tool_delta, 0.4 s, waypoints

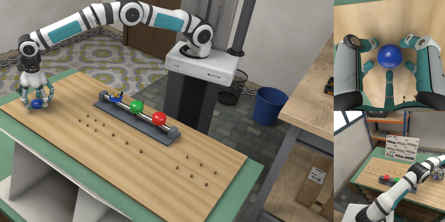R -460 777 1056, 0 100 0, 100 0 -6, 74, tips 0 -45 147, 43 -14 147, 26 36 146, -26 36 147, -43 -14 147. Base. Camera 812, 7 58 81, 99 -12 0

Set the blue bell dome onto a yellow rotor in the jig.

R500500500500500500481t500512500i489503500m494492500r506491500l510503500 B500500500
